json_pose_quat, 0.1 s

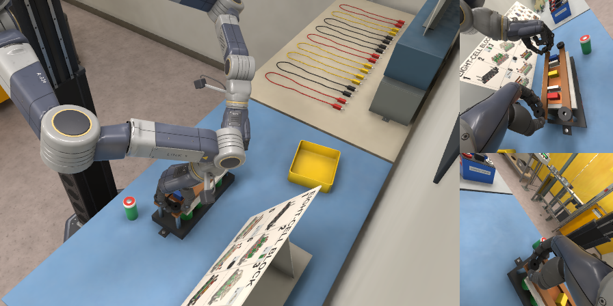R 459 -123 119, -1 -1 -100, -89 -46 1, 18, tips 16 30 124, 24 64 125, 6 62 125, -10 43 56, -22 42 51. L 462 98 117, 0 1 -100, -49 87 1, 18, tips 15 -30 125, 24 -63 126, 7 -63 125, -10 -40 64, -21 -39 58. Base. Camera 829 -519 889, -34 59 -73, 83 55 5
{"right": {"position": [0.459, -0.123, 0.119], "rotation": [0.004, 0.854, -0.520, -0.001], "gripper": 0.018, "thumb": [0.016, 0.030, 0.124], "index": [0.024, 0.064, 0.125], "middle": [0.006, 0.062, 0.125], "ring": [-0.010, 0.043, 0.056], "little": [-0.022, 0.042, 0.051]}, "left": {"position": [0.462, 0.098, 0.117], "rotation": [0.002, -0.254, 0.967, 0.004], "gripper": 0.018, "thumb": [0.015, -0.030, 0.125], "index": [0.024, -0.063, 0.126], "middle": [0.007, -0.063, 0.125], "ring": [-0.010, -0.040, 0.064], "little": [-0.021, -0.039, 0.058]}, "base": [0.000, 0.000, 0.000]}

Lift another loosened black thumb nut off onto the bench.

{"right": {"gripper": 0.003, "thumb": [0.016, 0.038, 0.122], "index": [0.023, 0.060, 0.124], "middle": [0.006, 0.059, 0.124], "ring": [-0.010, 0.043, 0.055], "little": [-0.021, 0.041, 0.051]}, "left": {"position": [0.463, 0.098, 0.118], "rotation": [0.001, -0.411, 0.911, 0.003], "gripper": 0.003, "thumb": [0.017, -0.045, 0.120], "index": [0.022, -0.053, 0.123], "middle": [0.006, -0.057, 0.123], "ring": [-0.010, -0.040, 0.061], "little": [-0.020, -0.039, 0.055]}}
